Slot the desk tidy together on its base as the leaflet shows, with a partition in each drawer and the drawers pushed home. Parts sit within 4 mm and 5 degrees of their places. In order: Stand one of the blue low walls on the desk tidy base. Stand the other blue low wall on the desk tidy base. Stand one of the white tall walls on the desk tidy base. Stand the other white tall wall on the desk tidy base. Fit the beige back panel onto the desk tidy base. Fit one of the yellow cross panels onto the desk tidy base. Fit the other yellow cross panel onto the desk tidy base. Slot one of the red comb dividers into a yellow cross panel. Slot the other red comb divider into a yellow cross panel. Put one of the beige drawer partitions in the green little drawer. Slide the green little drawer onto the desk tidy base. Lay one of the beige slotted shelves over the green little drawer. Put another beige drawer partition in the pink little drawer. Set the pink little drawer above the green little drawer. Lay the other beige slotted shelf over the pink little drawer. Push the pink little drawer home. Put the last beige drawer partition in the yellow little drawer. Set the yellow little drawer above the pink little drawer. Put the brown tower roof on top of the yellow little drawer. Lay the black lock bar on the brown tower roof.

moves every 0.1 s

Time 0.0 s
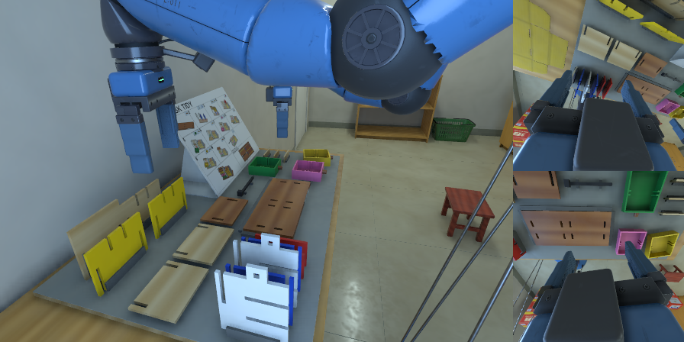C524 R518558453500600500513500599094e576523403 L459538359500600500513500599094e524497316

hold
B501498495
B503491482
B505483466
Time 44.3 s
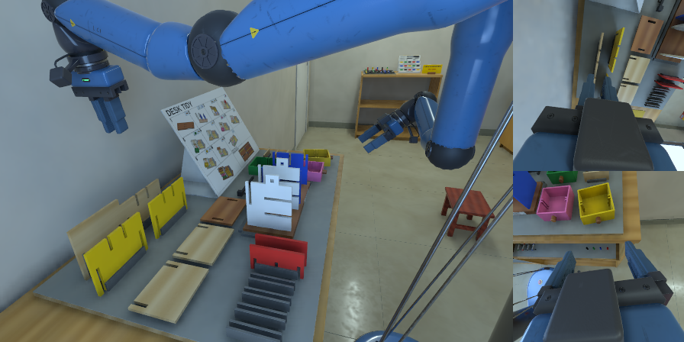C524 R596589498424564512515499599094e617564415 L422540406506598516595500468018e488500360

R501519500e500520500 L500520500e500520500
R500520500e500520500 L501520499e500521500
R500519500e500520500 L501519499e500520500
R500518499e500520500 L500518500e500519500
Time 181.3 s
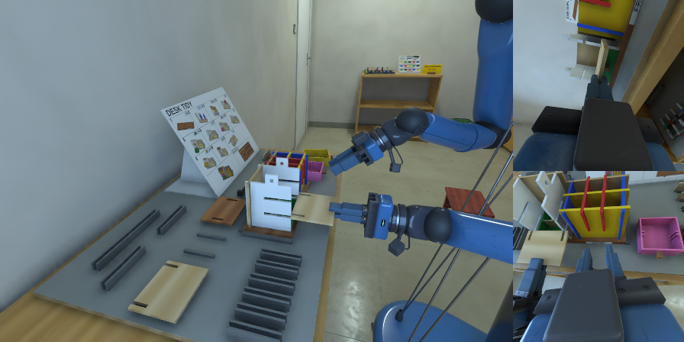C524 R551582437418557510512500599028e673566455 L540592399406499533499600500005e632563315

L497501501
L496499501
hold
hold
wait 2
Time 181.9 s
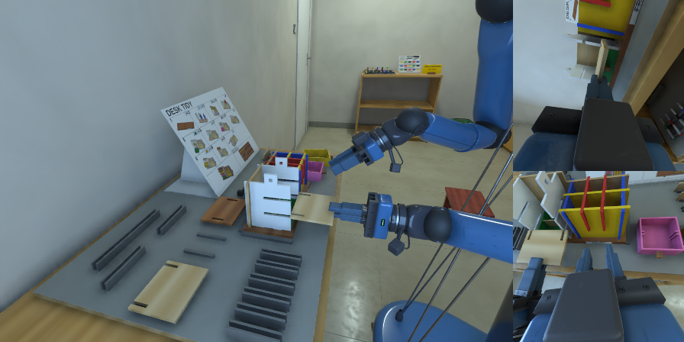C524 R551582437418557510512500599028e673566455 L540591399406499533499600499005e632563316

hold
L501501500
L505501499
L505500498
L504499499
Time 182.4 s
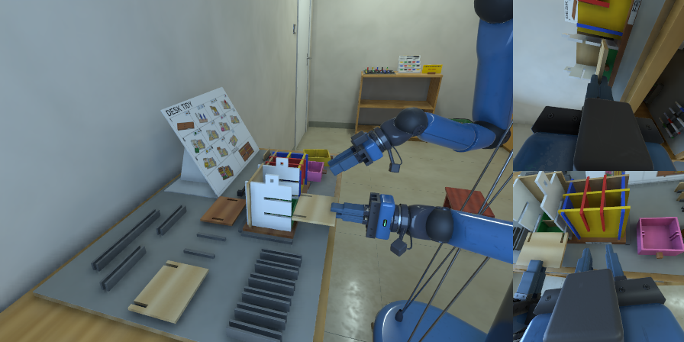C524 R551582437419557510512500599028e673566455 L541592399406500533500600499005e632562314

hold
hold
L500500500
hold
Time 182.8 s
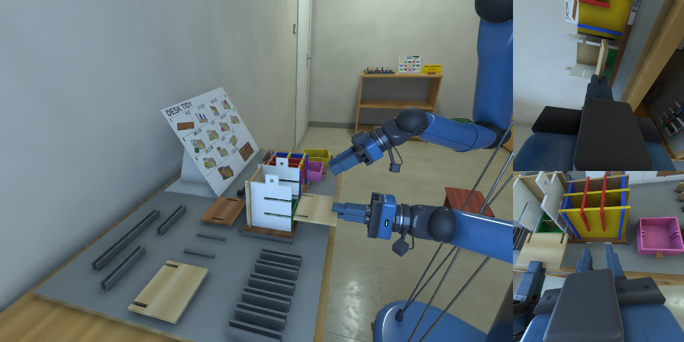C524 R551582437418557510512500599028e673566455 L542592399406500533500600499005e632562314

L499500500
L497499500
L496499501
L496499502
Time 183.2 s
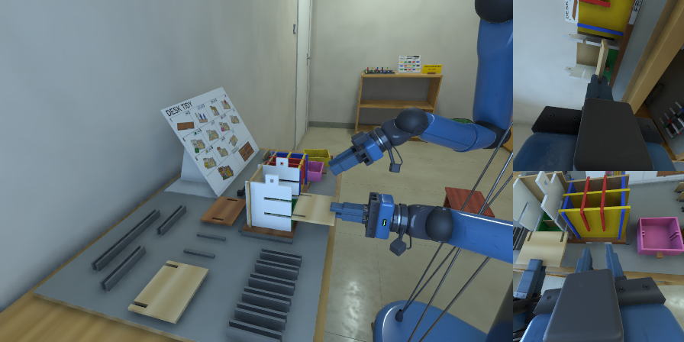C524 R551582437418557510512500599028e673566455 L541591399406500533500600499005e632562315

L497500501
L498501500
hold
L498502501
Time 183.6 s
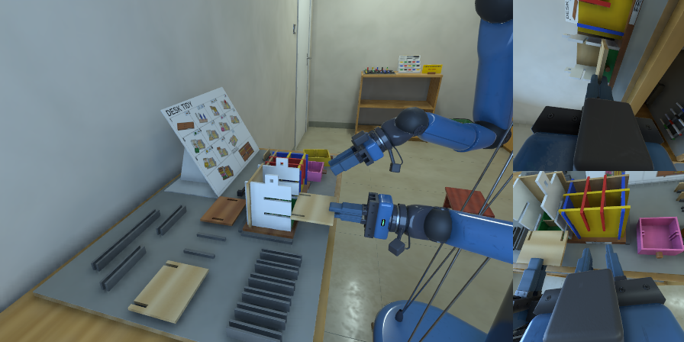C524 R551582437418557510512500599028e673566455 L540592399406499533499600499005e632563315

L498503501
L497501501
L497499501
L498498500
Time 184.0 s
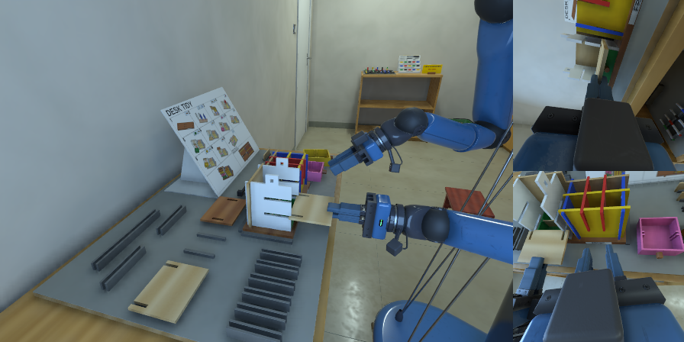C524 R551582437419557510512500599028e673566455 L540592400406500533499600499005e632563316

hold
hold
hold
hold
L492500503
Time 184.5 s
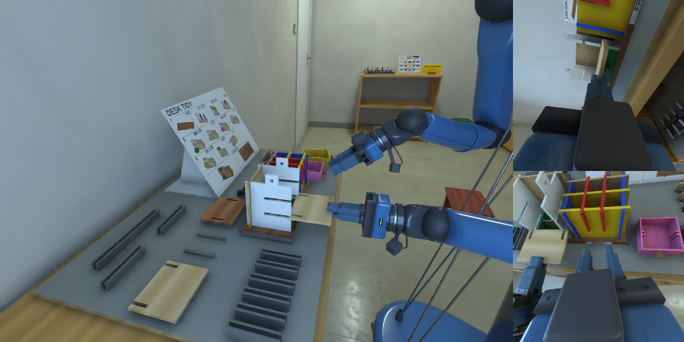C524 R551582437418557510512500599028e673566455 L539592400406500533500600499005e633563316

L484500505
L481500506
L481500506
L479500505
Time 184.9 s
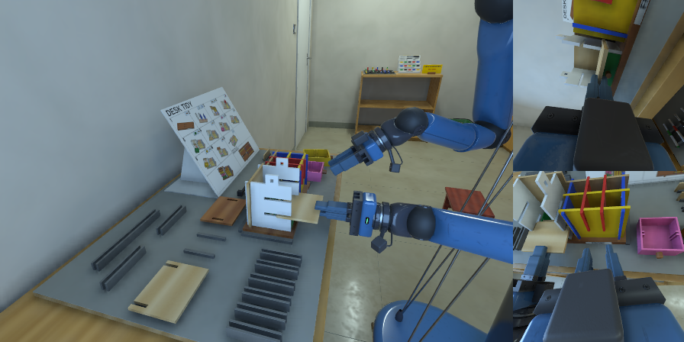C524 R551582437418557510512500599028e673566455 L532592403406500533499600499005e632565323

L478500504
L484500503
L491500502
L496500501
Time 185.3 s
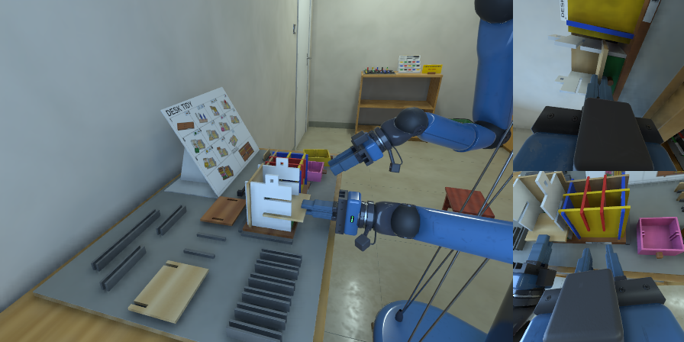C524 R551582437418557510512500599028e673566455 L524592404406500533500600499005e631567329

hold
L499500501
hold
hold
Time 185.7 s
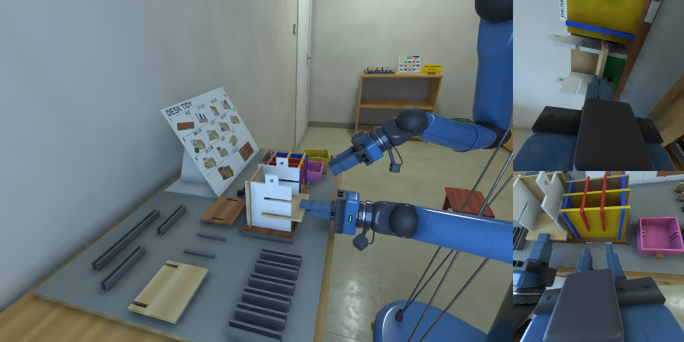C524 R551582437418557510512500599028e673566455 L524592405406500533500600499005e630567329

hold
hold
L500500500500500500510
L500500500500500500507
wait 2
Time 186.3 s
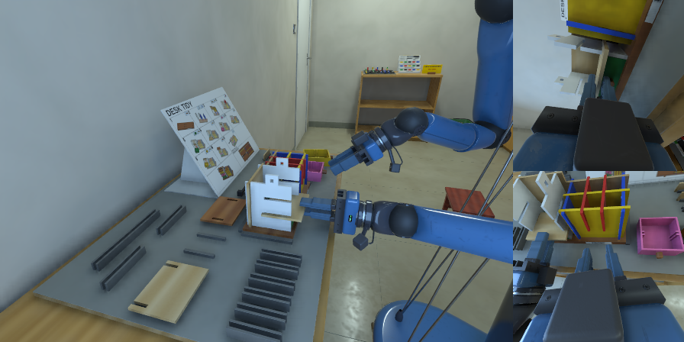C524 R551582437418557510512500599028e673566455 L524591405406499533499600500014e630567329

L502501499
L506500498
L510499497
L511498496
